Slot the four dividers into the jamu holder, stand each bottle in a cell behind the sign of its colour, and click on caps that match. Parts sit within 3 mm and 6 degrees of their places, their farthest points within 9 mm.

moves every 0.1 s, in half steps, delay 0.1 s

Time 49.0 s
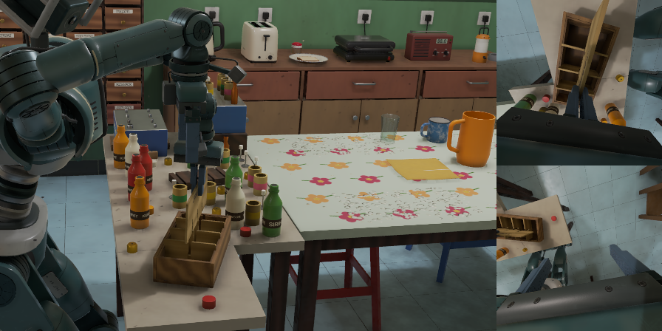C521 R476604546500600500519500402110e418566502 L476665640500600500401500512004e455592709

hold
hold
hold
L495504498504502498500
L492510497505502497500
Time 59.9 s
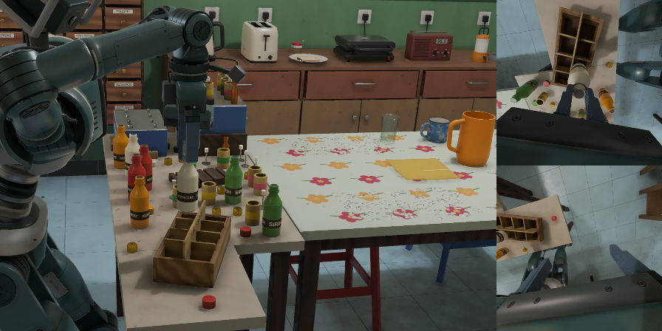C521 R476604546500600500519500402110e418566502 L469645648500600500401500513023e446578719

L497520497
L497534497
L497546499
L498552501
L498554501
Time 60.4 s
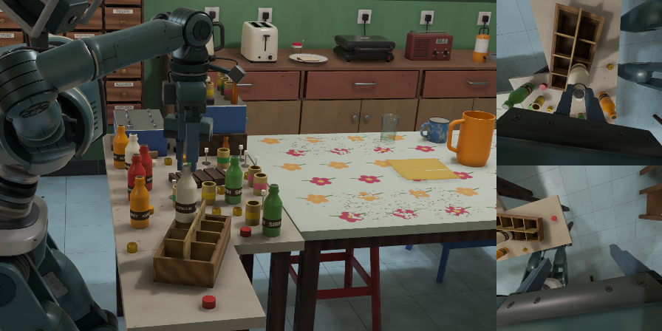C521 R476604546500600500519500402110e418566502 L468654648499600500401499513023e448582718

L499556498
L499556498
L500552500e510522489
L500546500
L500532500
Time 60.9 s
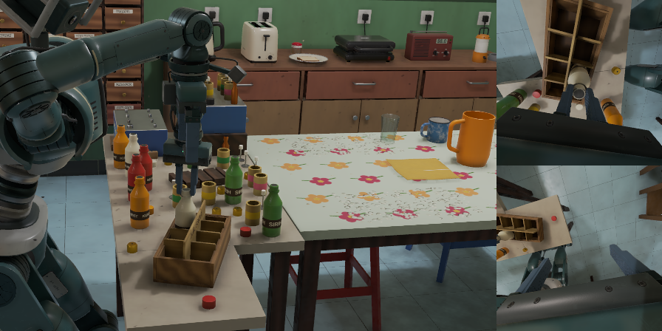C521 R476604546500600500519500402110e418566502 L468669648499600500401499513023e451589717

L500518500
L498508501
hold
hold
L500500500
L500502500501500502512
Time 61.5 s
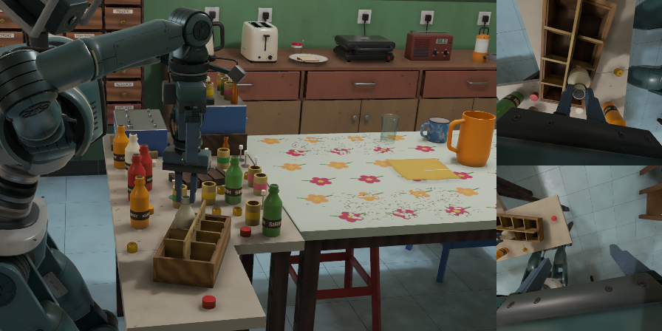C521 R476604546500600500519500402110e418566502 L468673648500600500401500512023e452592716

hold
hold
hold
L500498500
L500488500
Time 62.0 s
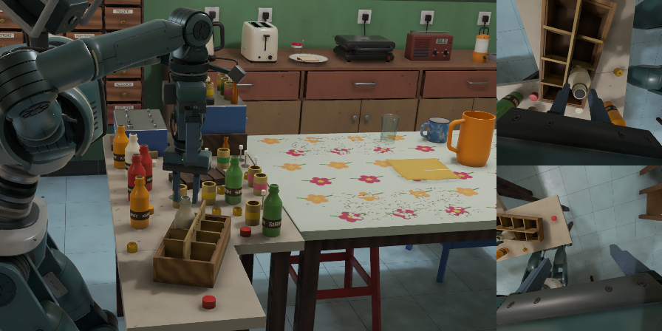C521 R476604546500600500519500402110e418566502 L468673648499600500401499512035e452592716

L498478501
L490464511497504499500
L480456524494510501500
L464458541487518501500
L448468555484524503500
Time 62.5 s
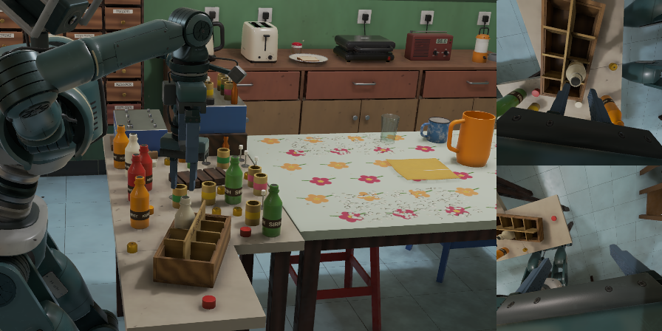C521 R476604546500600500519500402110e418566502 L465664651499600497402499518035e448588721

L441476563483528506500
L437484564484528508505
L435490565484528508500e405516581
L435494565484528508500e400518570
L437500564485528509500
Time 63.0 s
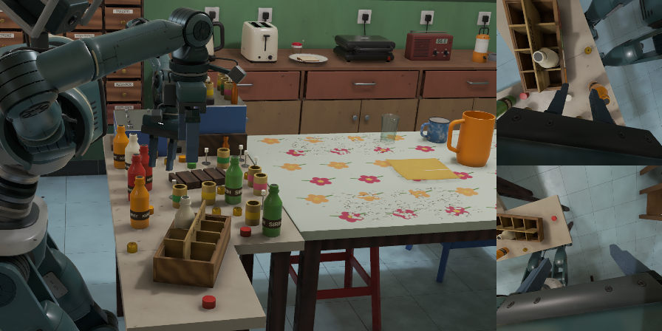C521 R476604546500600500519500402110e418566502 L448659669491598481410500543040e427591745

L441506563485526509500
L451516551488522508500
L464522537492516506500
L482526519497510503500
L494524507
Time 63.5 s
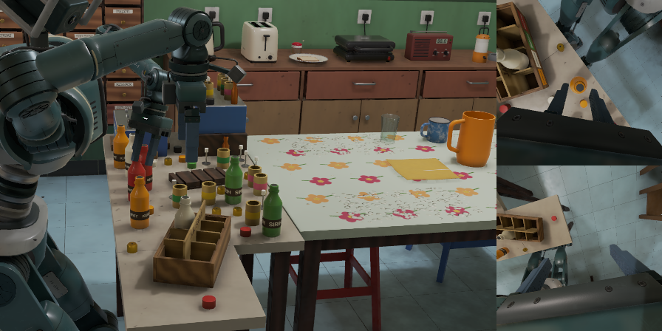C521 R476604546500600500519500402110e418566502 L435663682481594473420501560040e403598756

L500514500
hold
L500500500
hold
L500502500
L500510500
L499520498
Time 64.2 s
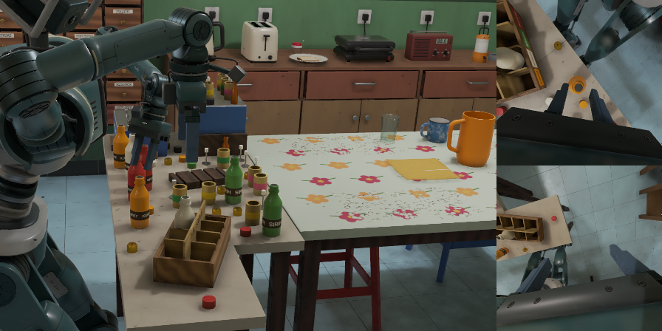C521 R476604546500600500519500402110e418566502 L435666682480594473420501561040e402600757

L499530498
L498536501
L500530500
L500522500
L500512500
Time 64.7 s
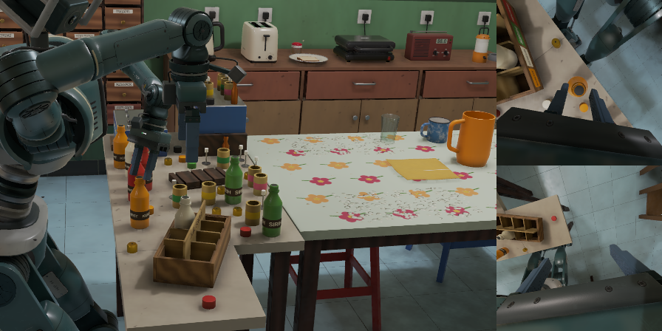C521 R476604546500600500519500402110e418566502 L435673682480594473420500560040e404602756

hold
hold
L500500500500500500460
hold
hold
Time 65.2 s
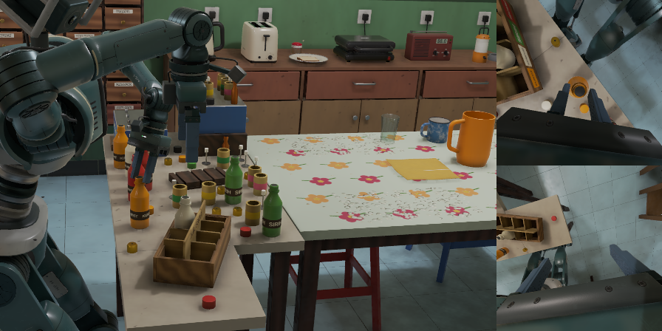C521 R476604546500600500519500402110e418566502 L435675682480594473420500560026e404603756

hold
hold
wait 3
L500488500e501490497
L500472500e497484499
L500450500
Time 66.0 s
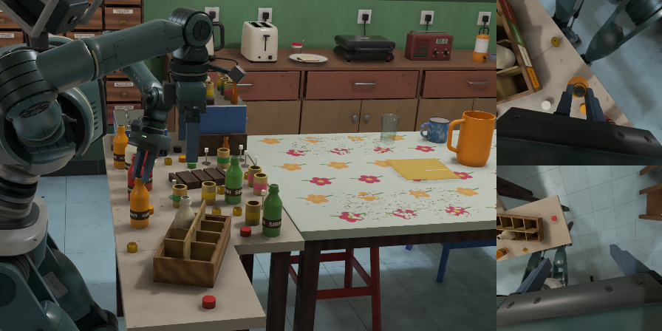C521 R476604546500600500519500402110e418566502 L435674682480594473420500560023e404602756

L500430500
L502414499
L504410498
L515420493
L531436486e528466489
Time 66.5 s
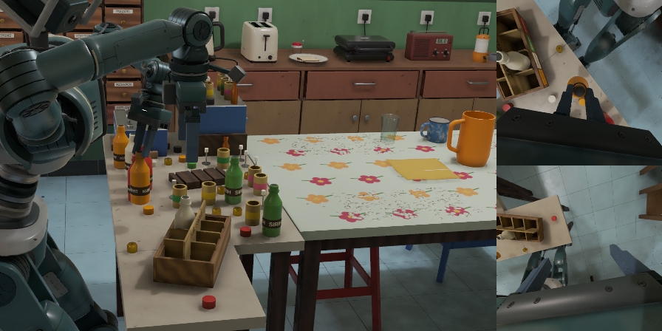C521 R476604546500600500519500402110e418566502 L435654682480594474420500560023e401596757

L554450473e557462476
L573460462e577466467
L584468457e585470456
L587478455e582478453
L585488456e576484449
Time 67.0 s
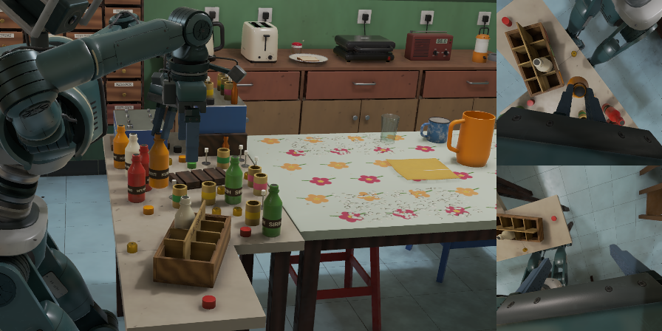C521 R476604546500600500519500402110e418566502 L451641674480594474421500561023e417587749

L582496458
L565508465
L546520475
L524524489
L507524497
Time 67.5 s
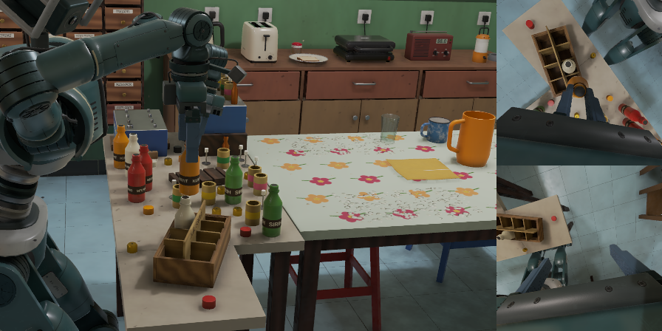C521 R476604546500600500519500402110e418566502 L470641664480594474420500561023e434586737

L500514500
hold
hold
L497508499
L497520497501500502500
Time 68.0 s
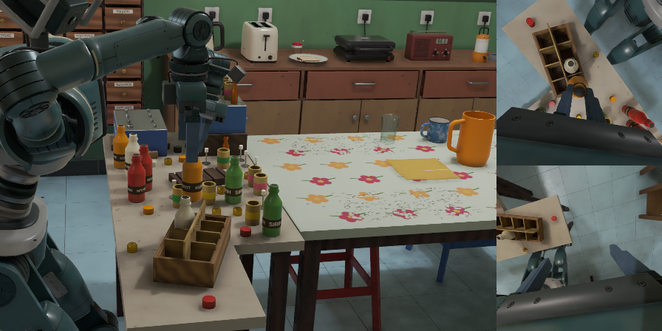C521 R476604546500600500519500402110e418566502 L471645663480594473420500560023e435587737

L497534499
L500546500
L497552499e504514500
L497554499e507516497
L500556500
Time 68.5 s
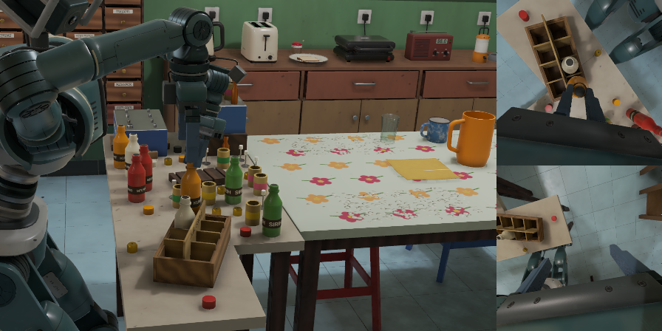C521 R476604546500600500519500402110e418566502 L470658663480594474420500560023e437592736

L501558502
L500552500
L498546501
L498532501
L500518500
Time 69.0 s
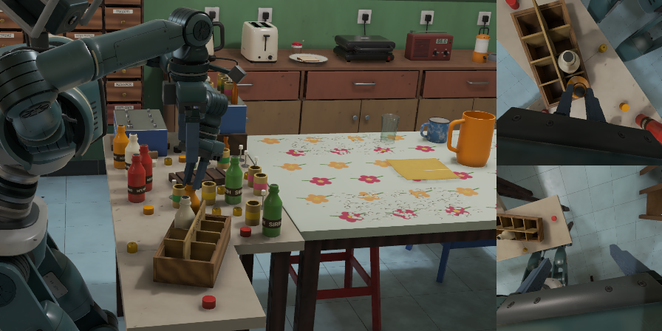C521 R476604546500600500519500402110e418566502 L470671663480594474420499560023e438598736

L500508500
hold
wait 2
L503496501
hold
L502500499
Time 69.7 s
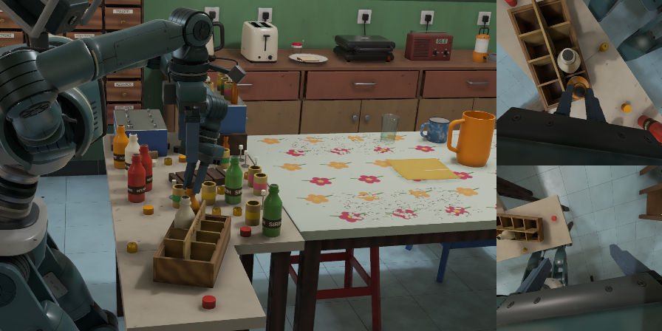C521 R476604546500600500519500402110e418566502 L470672663480594474420500560023e439600736

hold
hold
hold
L500500500500500500512
hold
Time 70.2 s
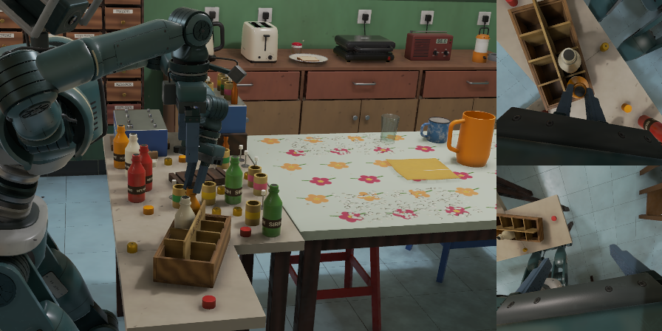C521 R476604546500600500519500402110e418566502 L471672663480594474420500560023e439600736

hold
hold
L501494502
L501482502
L512468503502498499500
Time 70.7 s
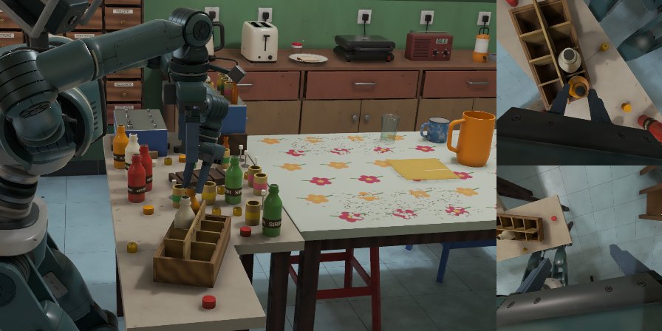C521 R476604546500600500519500402110e418566502 L471671663480594474420500560035e439599736

L532458507505494496500
L558456515508490494500
L579462523512486492500e518472476
L594470527514482491500e524472467
L599480529515482491500
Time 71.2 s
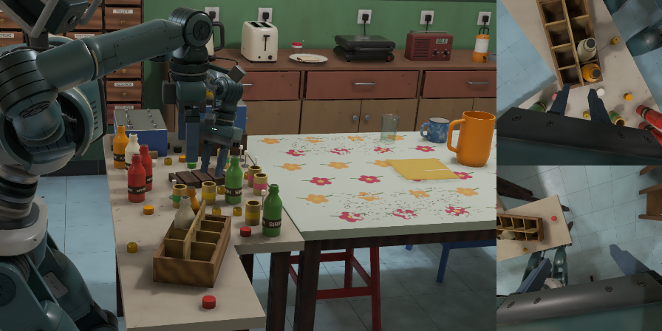C521 R476604546500600500519500402110e418566502 L485661667487597479415500553035e441594733

L602486530517482490505
L602490530518480492500
L600498531516480492500
L598508530516482492500
L584518525516484492500
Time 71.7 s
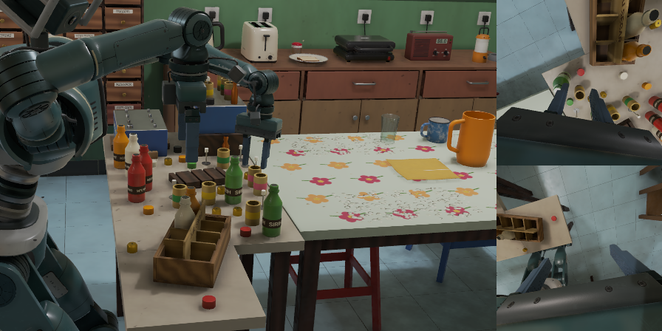C521 R476604546500600500519500402110e418566502 L513657675497600492407500536040e450592719

L562530520513488494500
L537538514507494497500
L516536506
L504524500
L500510500
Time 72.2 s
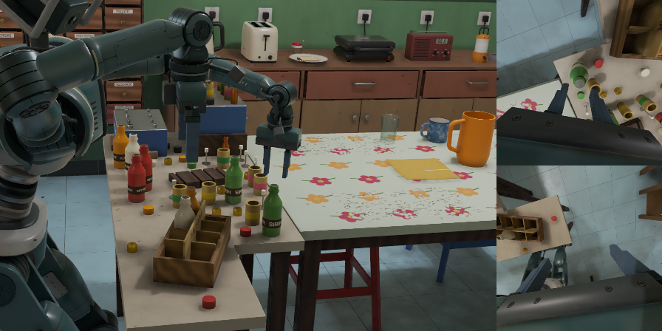C521 R476604546500600500519500402110e418566502 L525665679500600500404500530040e456598707

hold
hold
hold
L500510500
L499520498
L499528498
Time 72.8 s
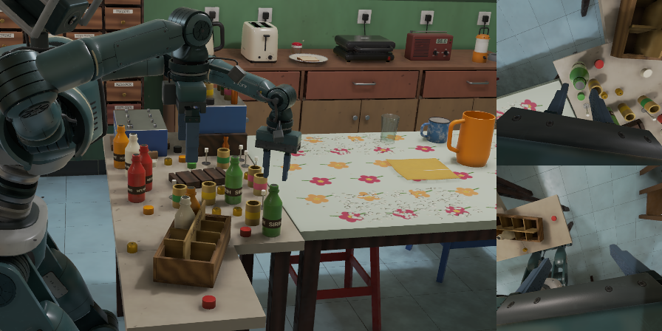C521 R476604546500600500519500402110e418566502 L525667679500600500404500530040e456599707

L499532498
L497530499
L500520500
L500510500
hold
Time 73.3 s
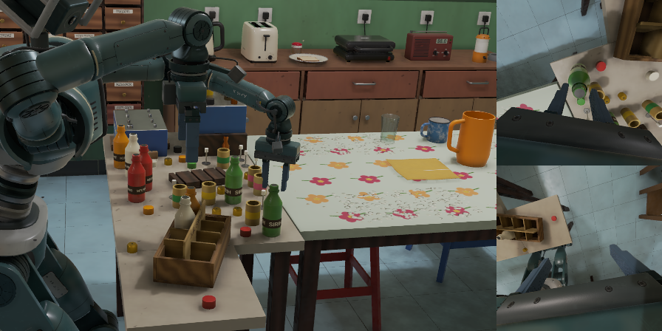C521 R476604546500600500519500402110e418566502 L525674679500600500404500530040e457603707

hold
L500500500500500500460
hold
hold
hold
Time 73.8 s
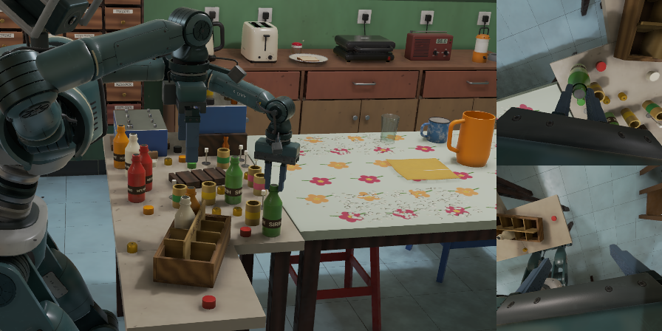C521 R476604546500600500519500402110e418566502 L525674679500600500404500530024e457603707

hold
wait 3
L500488500
L500472500
L503444501e496462502
L503422501e496454502
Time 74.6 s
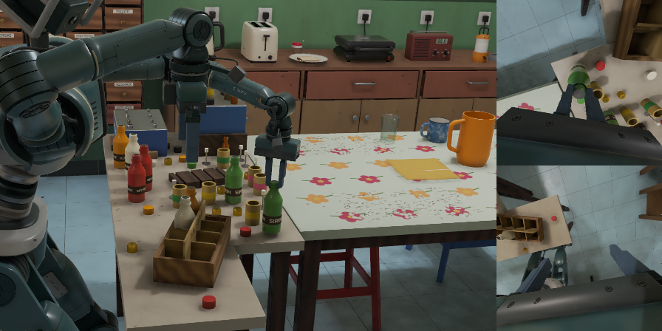C521 R476604546500600500519500402110e418566502 L525670679500600500405500530023e457602707

L500414500
L497418497
L483432486
L465446472
L446454455
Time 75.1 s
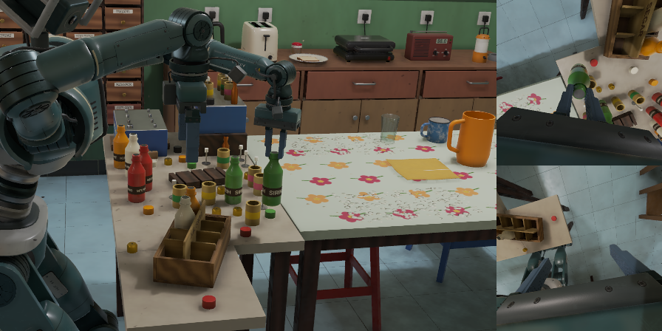C521 R476604546500600500519500402110e418566502 L522650677500600500404500530023e455590709

L432454443
L425458438
L425462438e482458508
L424464436500500500500
L422466437
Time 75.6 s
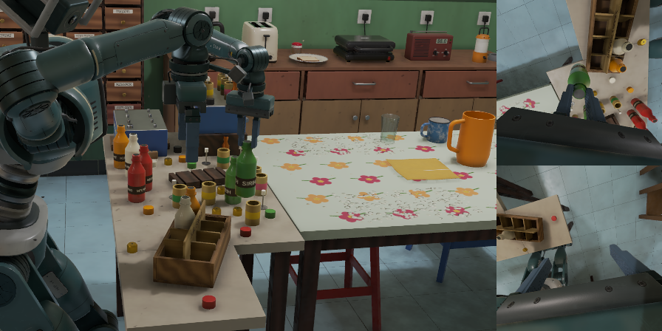C521 R476604546500600500519500402110e418566502 L503639661500600500404500530023e450579713

L422470437
L422472437
L421480433e494468478
L421490433e496470473
L428504439
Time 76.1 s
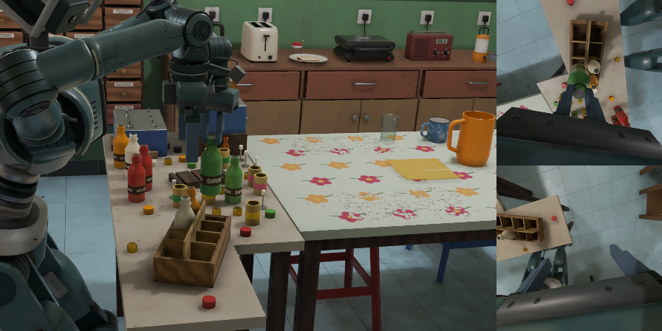C521 R476604546500600500519500402110e418566502 L478632641500600500404500530023e447568709

L438520447
L455540464
L470552479
L486546489
L496532495
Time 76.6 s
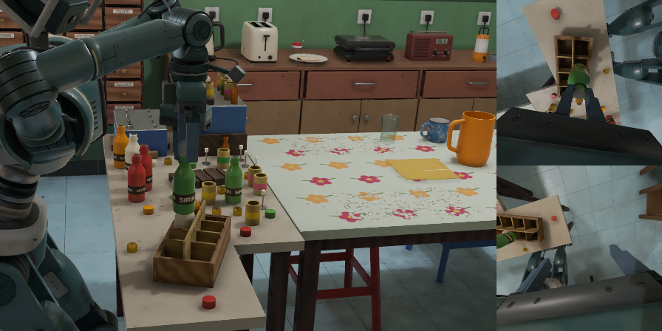C521 R476604546500600500519500402110e418566502 L467642633500600500404500529023e449569704

L500516500
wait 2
L500498500
L500500500
L496508500
L494518501498500501500
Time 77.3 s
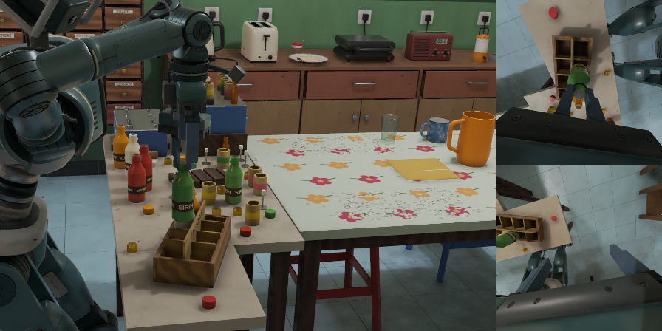C521 R476604546500600500519500402110e418566502 L467645632500600500404500529023e451571703

L494532501e504508498
L496544502
L498550501
L500554500
L500558500
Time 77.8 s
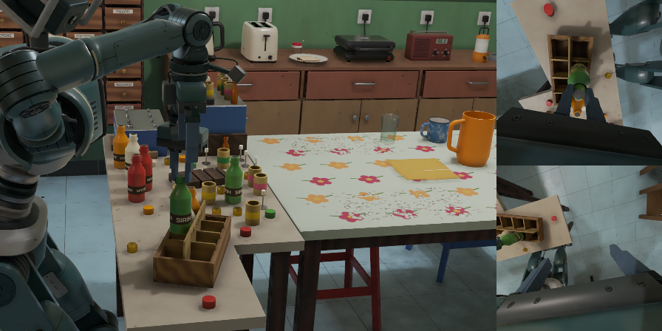C521 R476604546500600500519500402110e418566502 L466656633499600499404500530023e453577702

L500558500
L500554500
L499550498
L500536500
L500520500
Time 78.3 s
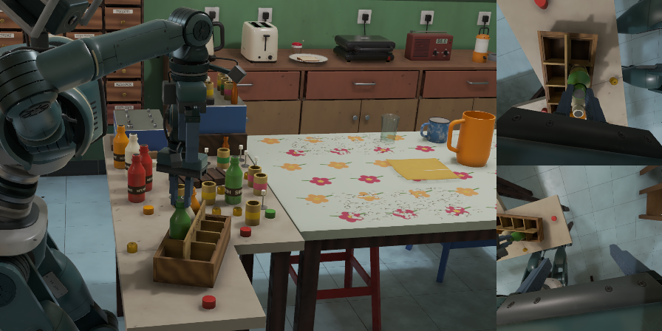C521 R476604546500600500519500402110e418566502 L466670633499600499404500529023e456583700

L498508501
hold
hold
L500500500
L500502500500500500512
hold
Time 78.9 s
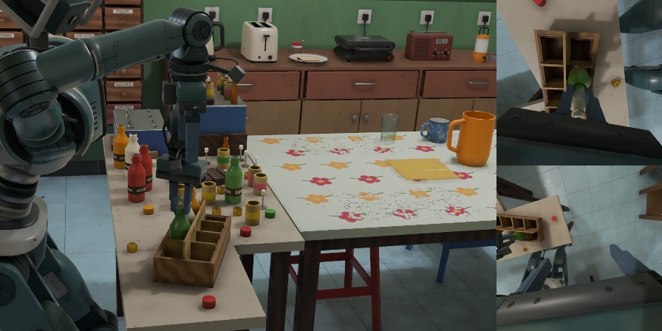C521 R476604546500600500519500402110e418566502 L466673633500600499404500529023e457585699

hold
hold
L500498500
L500486500
L501472502
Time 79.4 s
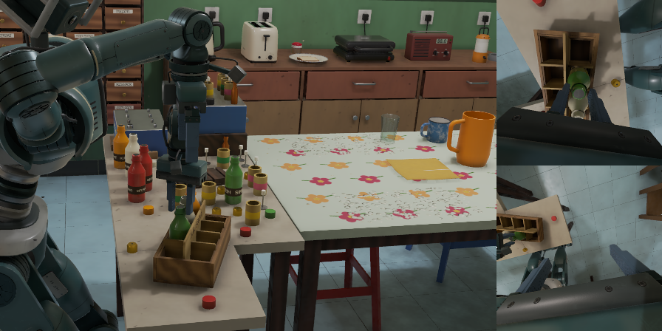C521 R476604546500600500519500402110e418566502 L466673633500600500404500529035e457585699

L503460507
L507452521500498500500e483468525
L516454550
L523464578500496500500
L528476593500494500500
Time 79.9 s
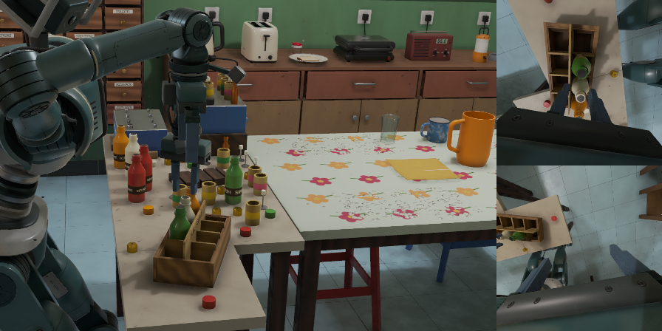C521 R476604546500600500519500402110e418566502 L469662640500600499404500528035e453579706

L531482600501494502505
L532488602503496501500
L533492604502496499500e454504568
L532494607502494499500e454504559
L533494604500494500500e455506554
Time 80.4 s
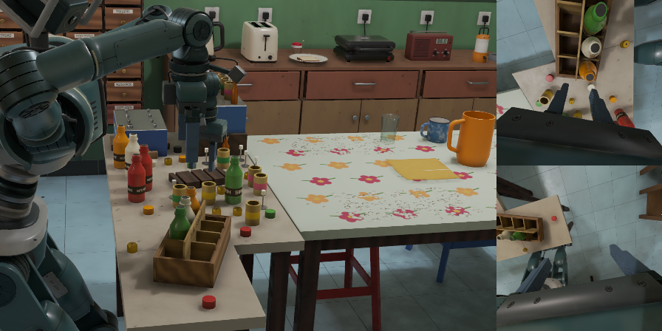C521 R476604546500600500519500402110e418566502 L477658668500600499403500524040e441579727

L532496602501494502500
L533498604503494501500
L531500605502494499500
L531502605
L532504602500496500500
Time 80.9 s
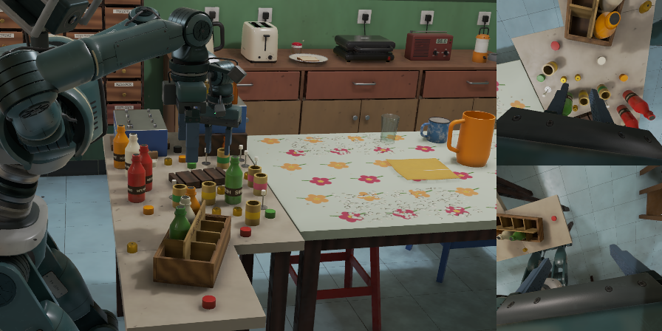C521 R476604546500600500519500402110e418566502 L486657697500600499402500518040e430582740

L532506602501494502500e484510514
L532510602502494499500
L530516598502494499500
L525526583
L520532563502498499500
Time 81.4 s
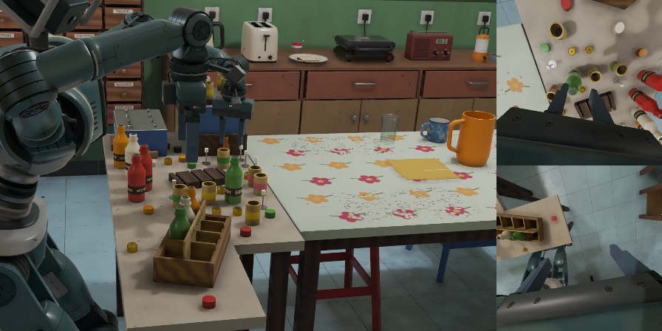C521 R476604546500600500519500402110e418566502 L496660726500600499401500513040e425588745

L512532534502498499500
L503528512
L501516502
L500506500
hold
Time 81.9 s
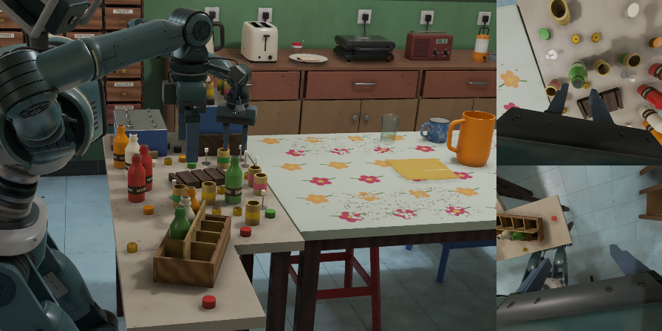C521 R476604546500600500519500402110e418566502 L497666731500600500401500512040e426591745

hold
L503508497
L504518494
L503526497
L501530497
L499528498
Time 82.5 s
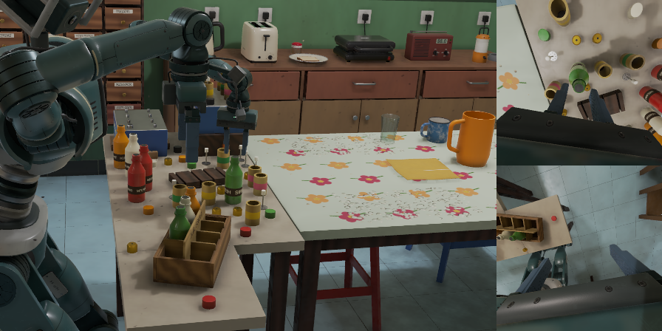C521 R476604546500600500519500402110e418566502 L498671730500600500401500512040e428594744

L500520500
L500510500
hold
L500500500
L500500500500500500460
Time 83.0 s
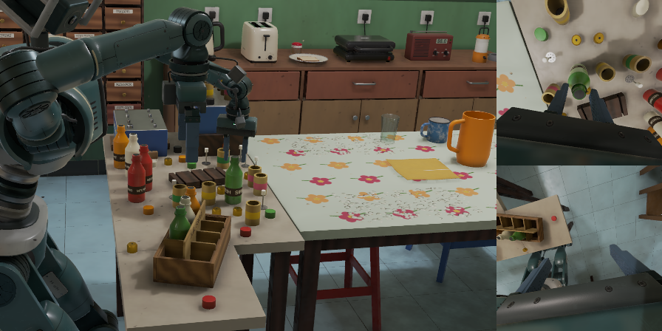C521 R476604546500600500519500402110e418566502 L498674730500600500401500512040e428595744

hold
L500500500
hold
hold
hold
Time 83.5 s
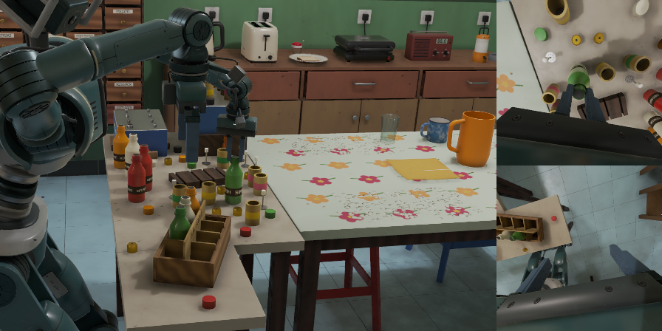C521 R476604546500600500519500402110e418566502 L498674730500600500401500512023e428595744

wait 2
L500486500
L500468500
L502440499e494472501
L502418499e491462500
L501412497e487462500
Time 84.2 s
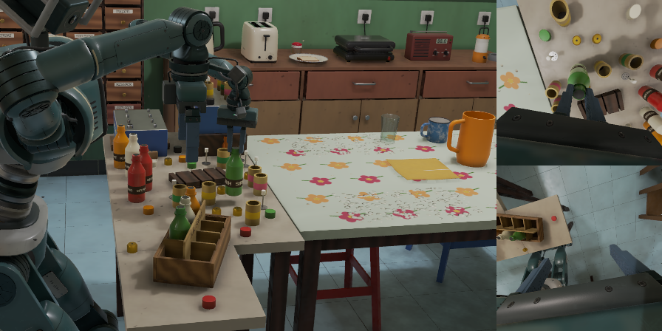C521 R476604546500600500519500402110e418566502 L498665730500600500401500512023e427592744

L498418492e488466499
L496434467
L493448437
L488462413
L485468401
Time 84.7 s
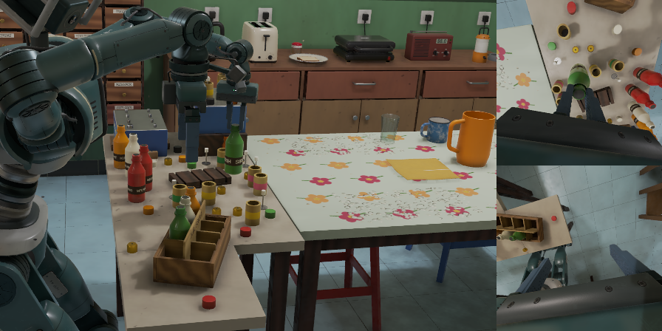C521 R476604546500600500519500402110e418566502 L496647720500600500401500512023e425583743

L484474393e519472474
L485478392e523472469
L485482392e528474465
L483484391e531476462
L483486391499500498500e533478456
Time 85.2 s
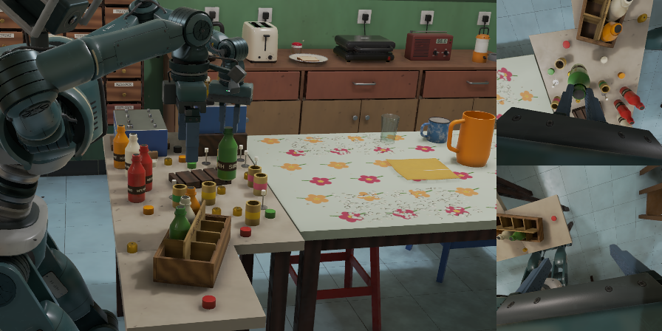C521 R476604546500600500519500402110e418566502 L492641691500600500401500512023e431576736

L484486390e535480451
L484488390e536480444
L484490393e537480437
L484492393e537484432
L484494390e535488429
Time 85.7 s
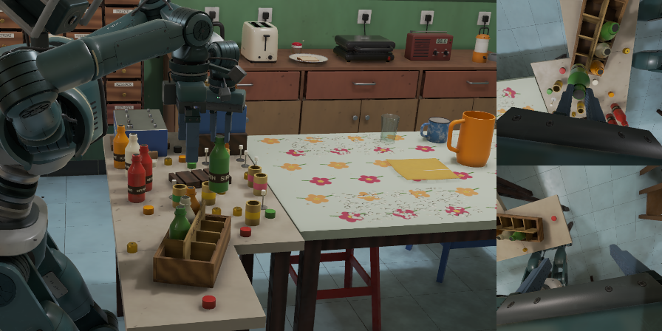C521 R476604546500600500519500402110e418566502 L486638658500600500401500512023e443569717

L484500390e535492422
L484506395e532496421
L486516412e526502433
L489526433e521508446
L494530463
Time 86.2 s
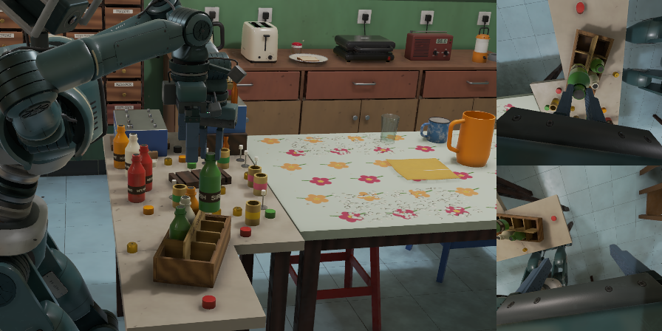C521 R476604546500600500519500402110e418566502 L483640634500600500401500512023e450568701

L499528487
L499516498
hold
hold
L498508501
L497520499499500503500
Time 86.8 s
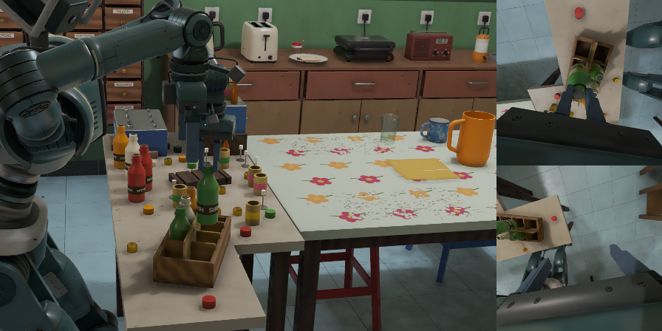C521 R476604546500600500519500402110e418566502 L482645631500600500401500512023e452571696

L497534499
L499546498
L499552498
L498554501
L500556500
